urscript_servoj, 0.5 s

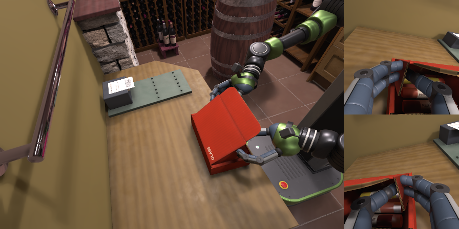R joints -6 -17 101 81 -40 24, 541 -101 936, 93 10 -37, 5 -99 -15, 0, tips 0 -8 142, 12 5 142, -12 9 145. L joints -2 -14 98 81 -50 22, 553 95 937, 91 -20 -36, -16 -98 15, 0, tips 0 7 142, 12 -5 142, -12 -9 145. Torso joints 710. Base. Camera 750 266 1410, -8 -61 -78, -95 28 -12
servoj([-0.1072, -0.3027, 1.7625, 1.4119, -0.6966, 0.4122]) # right
rq_move(255) # right
set_thumb([0.000, -0.008, 0.142]) # right
set_index([0.012, 0.005, 0.142]) # right
set_middle([-0.012, 0.009, 0.145]) # right
servoj([-0.0410, -0.2457, 1.7178, 1.4085, -0.8762, 0.3883]) # left
rq_move(255) # left
set_thumb([0.000, 0.007, 0.142]) # left
set_index([0.012, -0.005, 0.142]) # left
set_middle([-0.012, -0.009, 0.145]) # left
set_torso([0.710])
set_base([0.000, 0.000, 0.0000])

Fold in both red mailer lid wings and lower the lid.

servoj([-0.0551, -0.2935, 1.6860, 1.4895, -0.8042, 0.1674]) # right
set_thumb([0.000, 0.013, 0.130]) # right
set_index([0.012, -0.012, 0.133]) # right
set_middle([-0.012, -0.009, 0.135]) # right
servoj([0.0069, -0.2299, 1.6311, 1.4666, -0.9784, 0.1559]) # left
set_thumb([0.000, -0.014, 0.130]) # left
set_index([0.012, 0.014, 0.133]) # left
set_middle([-0.012, 0.008, 0.137]) # left
set_base([0.000, 0.000, 0.0001])
